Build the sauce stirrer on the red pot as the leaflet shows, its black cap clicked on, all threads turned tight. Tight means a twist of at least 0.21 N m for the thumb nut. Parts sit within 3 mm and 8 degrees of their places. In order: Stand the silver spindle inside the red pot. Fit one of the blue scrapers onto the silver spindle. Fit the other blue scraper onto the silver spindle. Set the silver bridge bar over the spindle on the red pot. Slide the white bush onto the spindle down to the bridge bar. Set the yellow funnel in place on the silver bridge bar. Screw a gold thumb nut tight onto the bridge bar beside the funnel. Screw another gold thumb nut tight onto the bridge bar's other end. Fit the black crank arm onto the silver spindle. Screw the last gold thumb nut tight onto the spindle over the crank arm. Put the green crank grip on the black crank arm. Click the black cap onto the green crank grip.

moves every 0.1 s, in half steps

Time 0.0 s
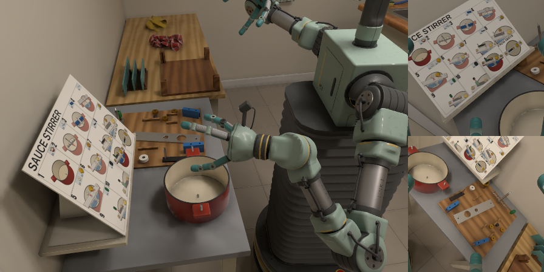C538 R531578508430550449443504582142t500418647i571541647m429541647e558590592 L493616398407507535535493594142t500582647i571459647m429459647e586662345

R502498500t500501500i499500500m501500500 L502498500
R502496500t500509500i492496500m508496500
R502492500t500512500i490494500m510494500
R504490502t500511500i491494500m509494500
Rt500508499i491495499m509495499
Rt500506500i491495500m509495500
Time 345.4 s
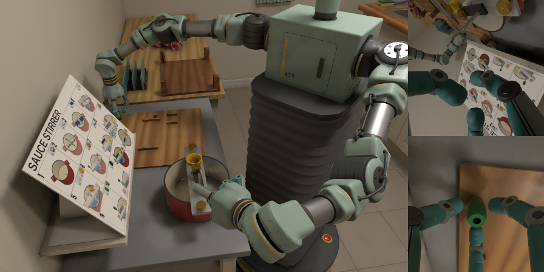C538 R398684533500600500594500465035t500474646i522512646m478513647e462596546 L500633367457547577499585448009t500500647i516490608m484490608e581619363

hold
Rt500502500i498499500m502499500
Rt500504500i496498500m504497500
Rt500504500
Rt500504500i496498500m504497500
Rt500504500i496498500m504498500
Rt500504500i496498500m504498500
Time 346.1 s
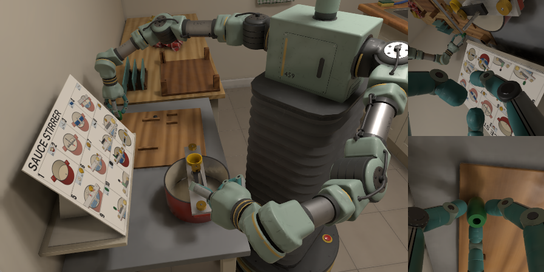C538 R398685533500600500594500465024t500480646i517510647m483510647e462596546 L500633367457547577499585448009t500500647i516490608m484490608e581619363

Rt500504500i496497500m505498500
Rt500504500i499500500m501500500
Rt500503498i495497497m505497497
Rt500507496i488494493m511493493
Rt500512494i483490490m517490490
R506480500
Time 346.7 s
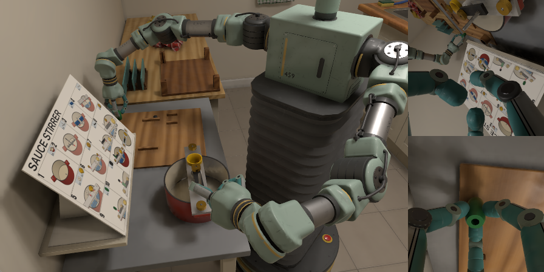C538 R398685533500600500594500465018t500483646i514508646m485508646e462596546 L500633367457547577499585448009t500500647i516490608m484490608e581619363

R506462500i485491492
R511446491
R523440476
R539436451
R553432428
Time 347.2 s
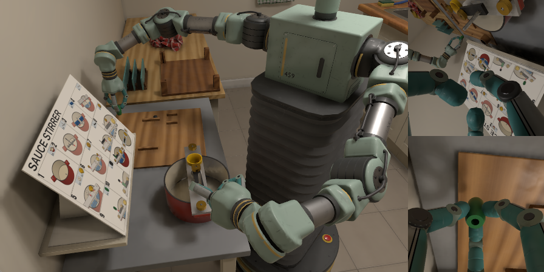C538 R401675530500600500594500465017t500483646i514508646m485508646e464591552 L500633367457547577499585448009t500500647i516490608m484490608e581619363

R562430414500498500500
R566430409
R568432409
R568432409500498498500
R568432409
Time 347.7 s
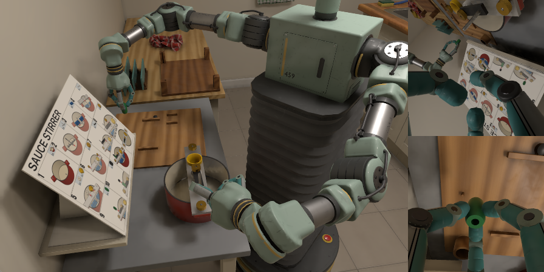C538 R413662512499600500594501465017t500483646i514508646m485508646e467588557 L500633367457547577499585448009t500500647i516490608m484490608e581619363

R568432409
R568432409500498500500
R568432409e481468461
R568432409e479462453
R568432409500498498500
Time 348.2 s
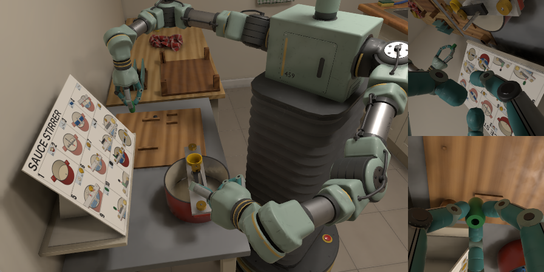C538 R429646490499600500594501467017t500483646i514508646m485508646e465582552 L500632367457547577499585448009t500500647i516490608m484490608e581619363

R568436409
R568440407
R568446407500498500500
R570452405
R574460403500496500500
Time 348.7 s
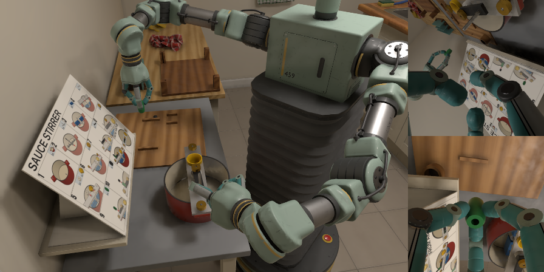C538 R443634470500600501595500468017t500483646i514508646m485508646e460575538 L500633367457547577499585448009t500500647i516490608m484490608e581619363

R574466401
R576474399e486470403
R576482399e489474398
R575488397498498500500e493480392
R577494397t500512494i485493492m515491492e497486388
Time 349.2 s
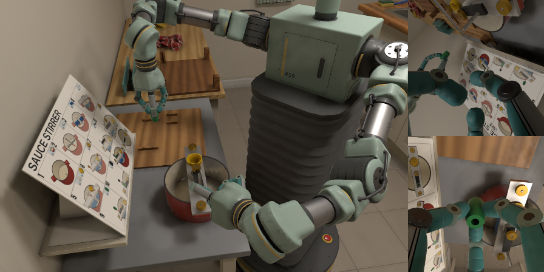C538 R457629450500600501595501469017t500483646i514508646m485508646e457569518 L500633367457547577499585448009t500500647i516490608m484490608e581619363

R577496397
R577496397500498498500
R577496397
R577498395
R577498395498498500500
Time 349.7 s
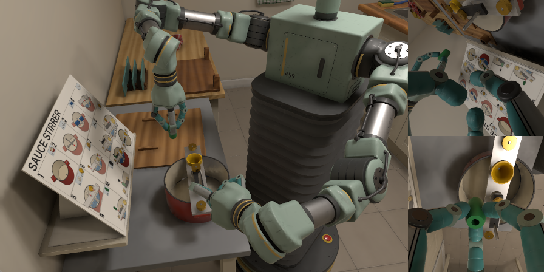C538 R475629424500600501596500471017t500483646i514509646m485508646e459567493 L500633367457547577499585448009t500500647i516490608m484490608e581619363

R577498397
R577496397498496500500
R576498399
R561508420
R541522451
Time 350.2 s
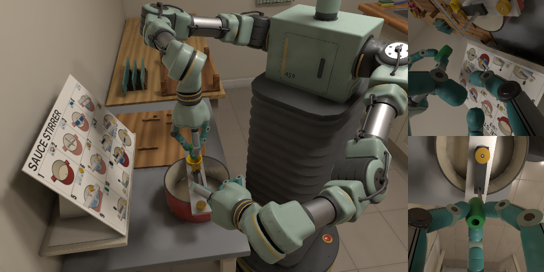C538 R491629402500600501596500473017t500483646i514509646m485508646e468567468 L500633367457547577499585448009t500500647i516490608m484490608e581619363

R519524481
hold
hold
hold
hold
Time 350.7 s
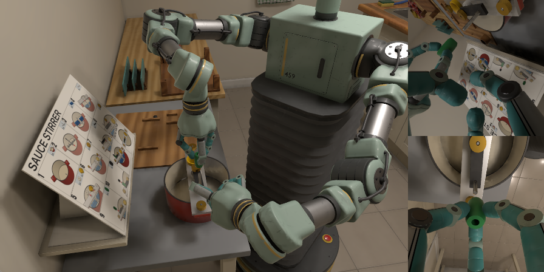C538 R493633399500600500596500473017t500483646i514509646m485508646e469569465 L500633367457547577499585448009t500500647i516490608m484490608e581619363

Ri486491492m516491491
hold
R500498502
R498500504
hold
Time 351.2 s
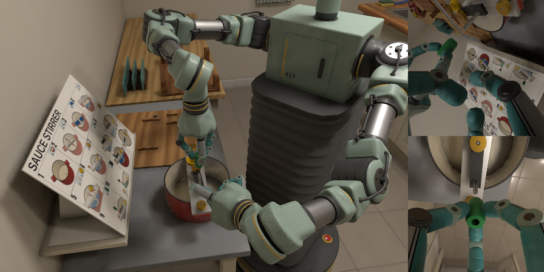C538 R493633399500600500596500473017t500483646i514508646m485508646e469569465 L500633367457547577499585448009t500500647i516490608m484490608e581619363

hold
hold
R502506504
R502514504
R502522504
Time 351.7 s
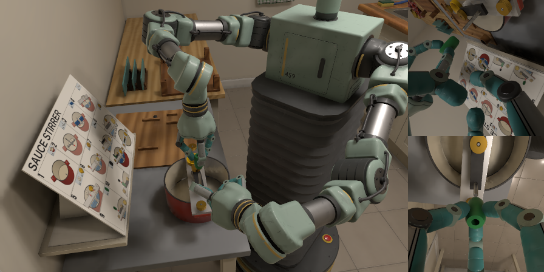C538 R493634399500600500596500473017t500483646i514508646m485508646e468570465 L500633367457547577499585448009t500500647i516490608m484490608e581619363

R502524504
R502518504
hold
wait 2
R502498502
R502502500
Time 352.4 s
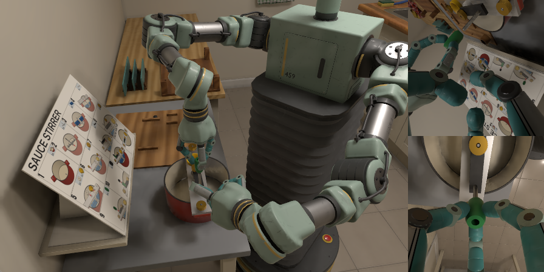C538 R493638400500600500596500473017t500483646i514508646m485508646e468572465 L500633367457547577499585448009t500500647i516490608m484490608e581619363

R500506500500498502500
R500510500
R502512502
R502512502
R502512504
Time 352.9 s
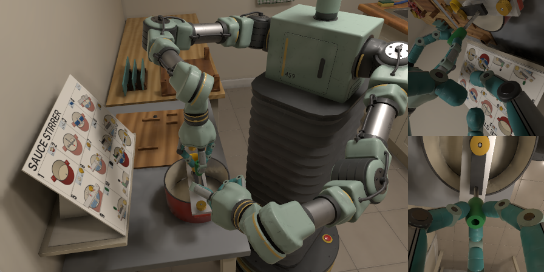C538 R493641399499600500596501473017t500483646i514508646m485508646e468574465 L500633367457547577499585448009t500500647i516490608m484490608e581619363

R502510504
R502510504
R502510502
R500512502
R500512502
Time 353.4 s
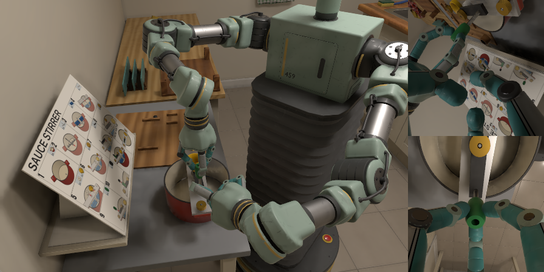C538 R493644399499600500596501473017t500483646i514508646m485508646e468576465 L500633367457547577499585448009t500500647i516490608m484490608e581619363

R500512502
R502510502
R502510502
R502512502
R502512502
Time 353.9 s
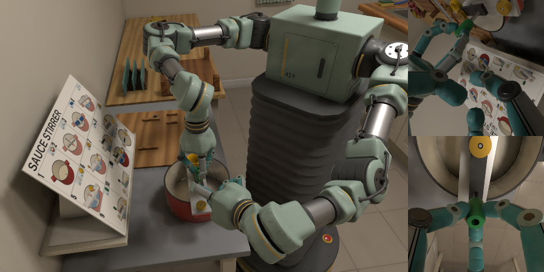C538 R493647399499600500596501473017t500483646i514508646m485508646e468578464 L500633367457547577499585448009t500500647i516490608m484490608e581619363

R502512502
R502510502
R502510502
R502510502i486493493
R502512502
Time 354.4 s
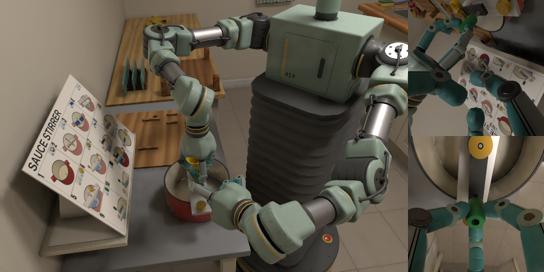C538 R493650399499600500596501473017t500483646i514508646m485508646e468580464 L500633367457547577499585448009t500500647i516490608m484490608e581619363

R500512504
R500512504
R500510502
R502510502
R502510502
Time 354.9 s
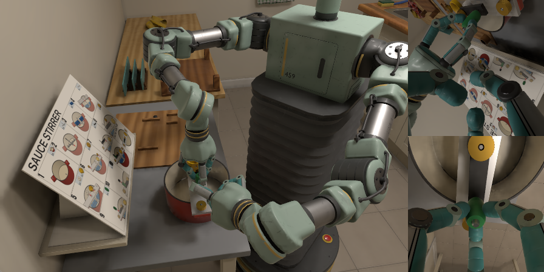C538 R493653399499600500596501473017t500483646i514509646m485508646e467582464 L500633367457547577499585448009t500500647i516490608m484490608e581619363

R502512502
R502510502
R502506502
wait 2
Rt500506498i493496497m509495496
Rt500500501i499500500m501500500
Rt500498500i501501500m499501500
Rt500497500i502501500m498501500
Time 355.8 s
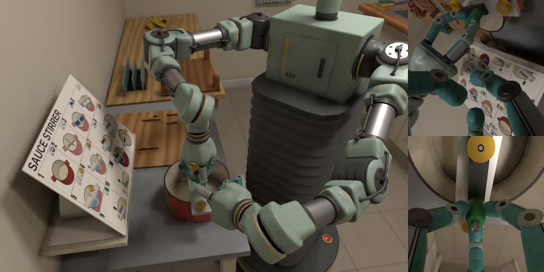C538 R493655399499600500596501473020t500482647i515509646m484509647e467583464 L500633367457547577499585448009t500500647i516490608m484490608e581619363

Rt500497499i503502500m497502500
hold
Ri503501500m497501500
Rt500498501i502501500m498501500
Ri502501500
R500498502t500498501
hold
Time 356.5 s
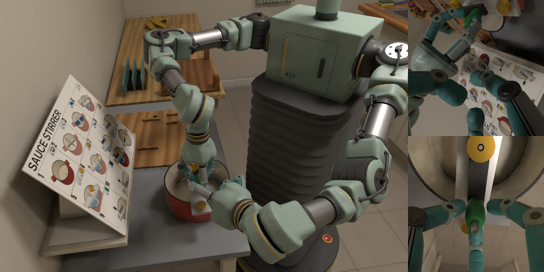C538 R493655399499600500596501473030t500477647i520512646m480511647e467583464 L500633367457547577499585448009t500500647i516490608m484490608e581619363

hold
hold
R502484502
R502468502
R502444502
R500432504i500499500m501500500
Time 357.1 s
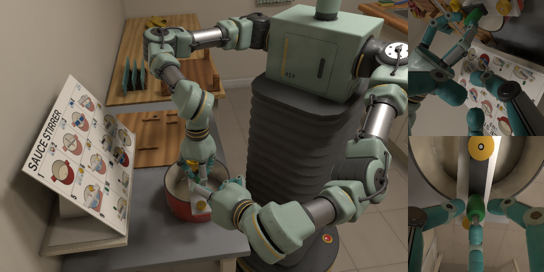C538 R493652399499600500596501473030t500477647i520512646m480511647e467580464 L500633367457547577499585448009t500500647i516490608m484490608e581619363

R497428516500498504500
R492434533503496508500
R480452561505490516500
R470468588507486522500
R461480609512482527500
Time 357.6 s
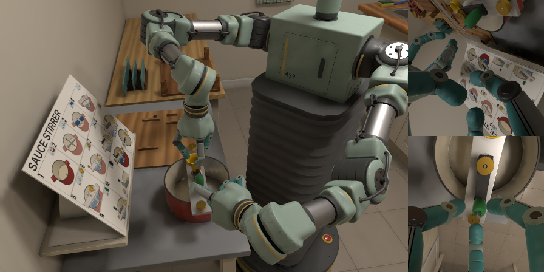C538 R490639408491600502597509478029t500477647i520511646m481511647e466570471 L500633367457547577499585448009t500500647i516490608m484490608e581619363

R458486617514482529500
R458488621514482531500
R458490621516482531500
R458490621516482531500
R458490619518482529500
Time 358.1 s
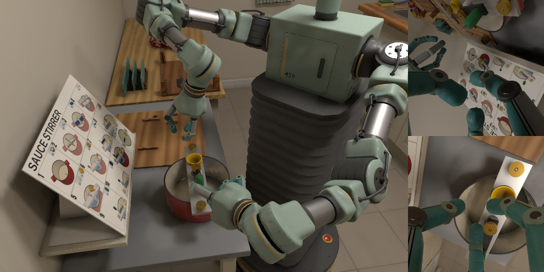C538 R479636434468594509594532494029t500477647i520511646m481511647e462561486 L500633367457547577499585448009t500500647i516490608m484490608e581619363

R453492615518482527500e498464564
R449496608518482525500
R443504602517482519500
R438512596515482513500
R434520597512484507500
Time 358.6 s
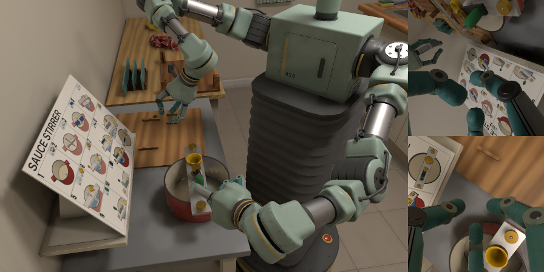C538 R467637458451586514587547512029t500477647i520511646m481511647e461556503 L500633367457547577499585448009t500500647i516490608m484490608e581619363

R432526597510484501500
R436534600510484493500e489562641
R443540604507482488500e496592661
R455546611505484484500e511614672
R467550614503484482500e531618672
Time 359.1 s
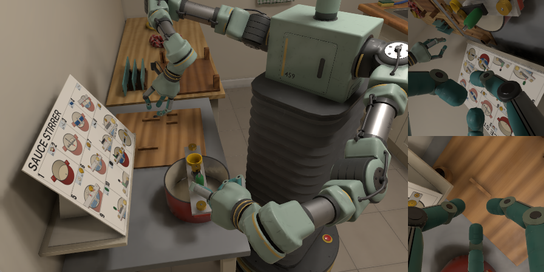C538 R453645480455588513587541526029t500477647i520511646m481511647e460570536 L500633367457547577499585448009t500500647i516490608m484490608e581619363

R480554616501484480500e553618663
R487554615501484478500e568606650
R487556615500482476500e583592633
R485558613500482474500e586572617
R481560611498480474500e585550597
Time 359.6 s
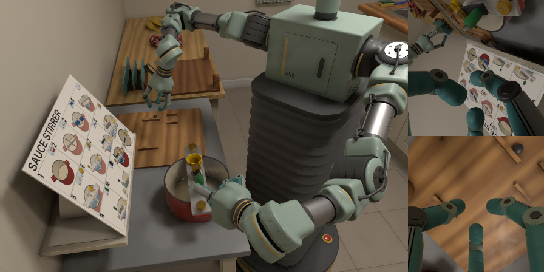C538 R449658505470595509589525537029t500477647i520511646m481511647e476593569 L500632367457547577499585448009t500500647i516490608m484490608e581619363

R477562610498480474500e575530575
R471562608496480474500
R465562603496482474500
R462564599494482474500
R466566588494482476500
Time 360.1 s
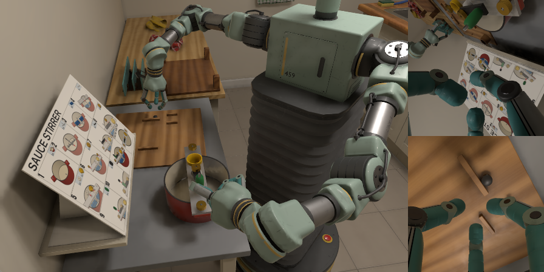C538 R442673528489599503587508549029t500477647i520511646m481511647e489598582 L500632367457547577499585448009t500500647i516490608m484490608e581619363

R476564564495484480500
R488558533495486486500
R497538510497492492500
hold
hold
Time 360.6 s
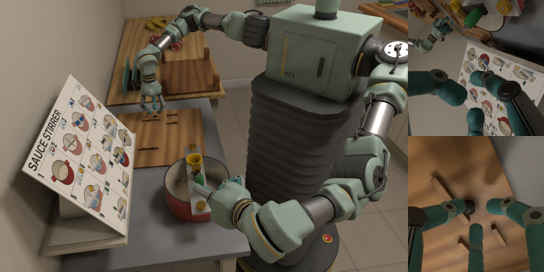C538 R439684536500600500582500557029t500477647i520511646m481511647e487597580 L500633367457547577499585448009t500500647i516490608m484490608e581619363

R504496500
hold
hold
hold
R504496498
hold
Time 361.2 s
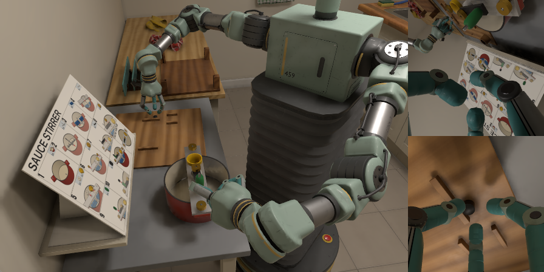C538 R439684536500600500582500557029t500477647i520511646m481511647e487598580 L500633367457547577499585448009t500500647i516490608m484490608e581619363

hold
hold
hold
R502500500
R502504500
R502506500
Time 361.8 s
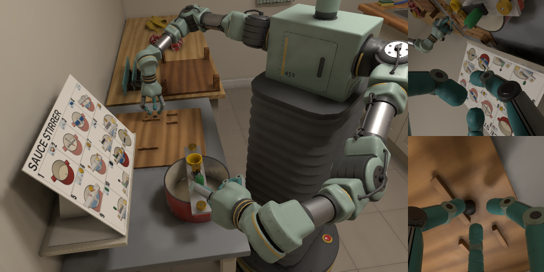C538 R439685536500600500582500557029t500477647i520511646m481511647e487597580 L500632367457547577499585448009t500500647i516490608m484490608e581619363

R502508500e485490489
R504510502e483486487
R504510500
R502510500
R502510500
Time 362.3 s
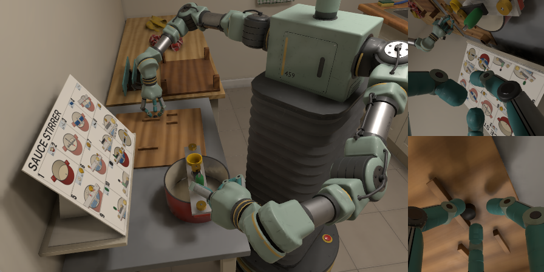C538 R439688536500600500582500557029t500477647i520511646m481511647e485596579 L500632367457547577499585448009t500500647i516490608m484490608e581619363

R502510502
R504508502e485492489
R502504500
hold
hold
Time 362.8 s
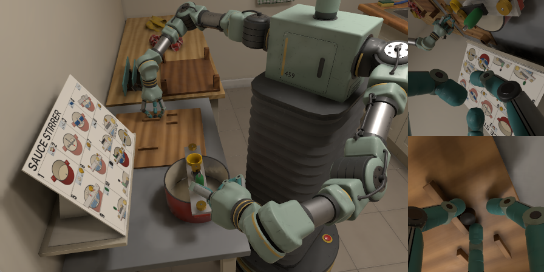C538 R439690536500600500582500557029t500477647i520511646m481511647e484594577 L500633367457547577499585448009t500500647i516490608m484490608e581619363

hold
R504498500t500501500
Rt500504498i496498498m505497498
Rt500503500i497499500m503498500
Rt500504500i497498500m504498500
Rt500503501i498499501m503498501
Rt500499500i497498500m504498500
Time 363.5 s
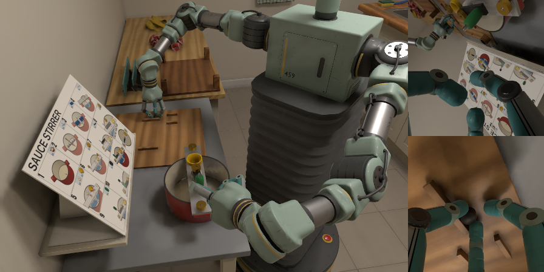C538 R439690536500600500582500557022t500481647i517509646m484509647e484594577 L500633367457547577499585448009t500500647i516490608m484490608e581619363

R502498502i496498501m499500500
Rt500502499i499500500m501499499
Rt500507498i497498498m505497498
Rt500509497i493496495m510494495
Rt500509497i491495495m512492494
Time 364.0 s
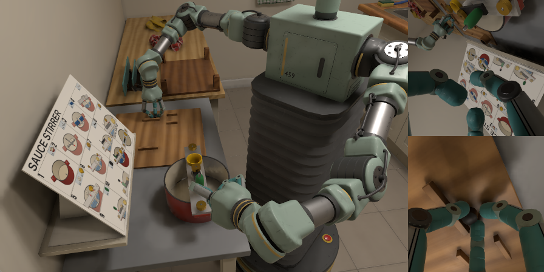C538 R439690536500600500582500557016t500483646i512507645m487510646e484594577 L500633367457547577499585448009t500500647i516490608m484490608e581619363

Rm510491494
R504494502t500508497i497498499m508490495
R502492506m506489495
R503494512t500506497i502502501m502491497
R501494514m501490497
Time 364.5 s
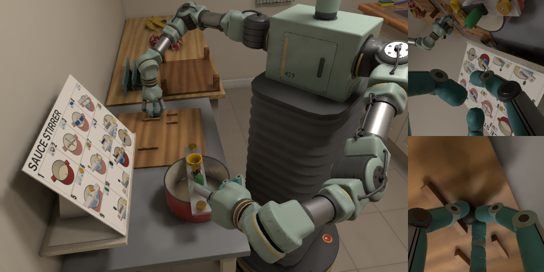C538 R439690537500600500582500557011t500483646i507504642m490510645e484594578 L500633367457547577499585448009t500500647i516490608m484490608e581619363

R501496516
R501496514t500505498i504502502m500493499
R503498512
R503500510t500504499i502501501m502495499
Rt500501500i499499499m502498499
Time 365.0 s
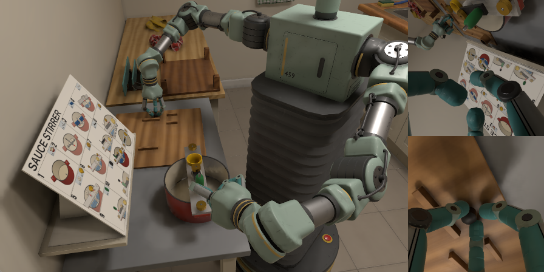C538 R439690539500600500582500557016t500482646i511507644m485509647e486594579 L500633367457547577499585448009t500500647i516490608m484490608e581619363

Rt500499500i498499499m501500499
Rt500498500i500500499m499501499
Rt500497499i502502499m498502499
Rt500497500i503502500m497502500
R502496500t500497500m498501500
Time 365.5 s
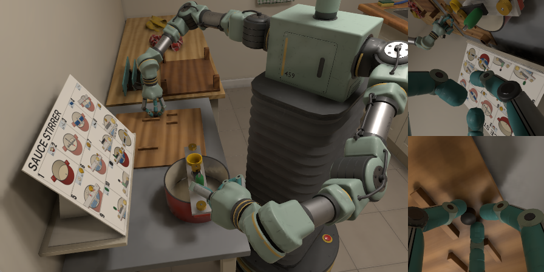C538 R439690540500600500582500557021t500478646i512507643m483511646e486594579 L500633367457547577499585448009t500500647i516490608m484490608e581619363

Rt500499500i505503502m497501500
Rt500499500i506503503
R502496494i506503502m498500500
R503496490i504502501
R503496484i503501501
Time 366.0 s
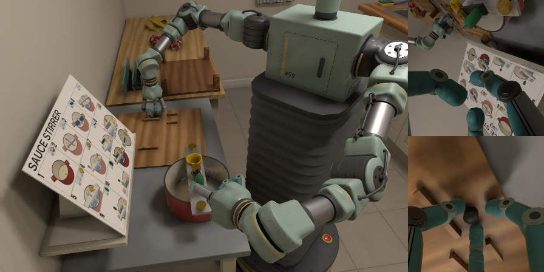C538 R439690539500600500582500557028t500477646i518511646m481512646e485594579 L500632367457547577499585448009t500500647i516490608m484490608e581619363

R503496486
R503496490
hold
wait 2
Rt500504500i497499500m502498500
Rt500505500i496498500m503498500
